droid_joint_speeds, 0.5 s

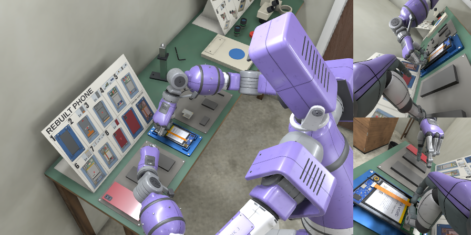R joints 83 14 -51 73 77 -77 -49, 546 37 22, 0 3 -100, -1 100 3, 2, tips 17 34 107, 18 56 108, 7 45 64, -10 42 58. L joints 60 69 -47 109 112 -25 -68, 520 194 58, 47 -27 -84, -31 84 -44, 55, tips 15 1 125, 15 -94 126, 6 -44 74, -10 -40 66. Torso joints 407. Base. Camera 87 708 1159, 32 -52 -79, -85 -53 0

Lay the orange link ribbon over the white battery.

[-0.01, 0.00, -0.01, 0.00, -0.02, 0.02, 0.03, 0.99, 0.000, 0.000, 0.000, 0.000, 0.000, 0.000, 0.000, 0.000, 0.000, 0.000, 0.000, 0.000, 0.00, 0.00, 0.00, 0.00, 0.00, 0.00, 0.00, 0.42, 0.000, 0.000, 0.000, 0.000, 0.000, 0.000, 0.000, 0.000, 0.000, 0.000, 0.000, 0.000, 0.000, 0.000, 0.000, 0.000]
